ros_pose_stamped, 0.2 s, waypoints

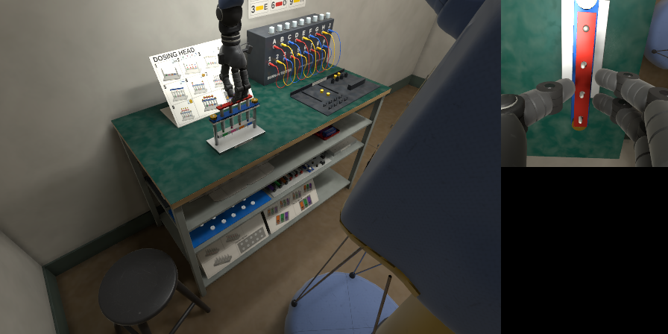R 721 4 1005, -1 0 -100, -100 8 1, 20, tips 0 -22 177, 15 21 178, -15 21 178. Base. Camera 25 554 1474, 54 -49 -68, -67 -74 -1
pose: {position: {x: 0.7211, y: 0.0038, z: 1.0048}, orientation: {x: 0.678, y: -0.735, z: -0.004, w: 0.002}}
gripper: {position: 0.0204}
thumb: {thumb_x: 0.0000, thumb_y: -0.0222, thumb_z: 0.1766}
index: {index_x: 0.0152, index_y: 0.0207, index_z: 0.1781}
middle: {middle_x: -0.0152, middle_y: 0.0207, middle_z: 0.1779}
base: {forward: 0.0000, left: 0.0000, turn_left: 0.000}

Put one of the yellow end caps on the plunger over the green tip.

pose: {position: {x: 0.7216, y: -0.0225, z: 1.0207}, orientation: {x: 0.668, y: -0.744, z: 0.001, w: 0.006}}
gripper: {position: 0.0202}
thumb: {thumb_x: 0.0000, thumb_y: -0.0217, thumb_z: 0.1765}
index: {index_x: 0.0152, index_y: 0.0210, index_z: 0.1783}
middle: {middle_x: -0.0152, middle_y: 0.0210, middle_z: 0.1781}
base: {forward: 0.0000, left: -0.0001, turn_left: -0.001}
